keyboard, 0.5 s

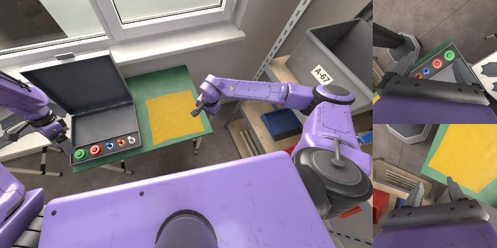R 94 615 322, 0 100 0, -82 0 57, 59. L -486 543 149, -5 90 -43, -87 17 46, 94. Base. Head -11 66. Camera 763, 0 91 41, 100 0 0

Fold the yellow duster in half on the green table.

L> d138 f59 w97 i7 e26 l6
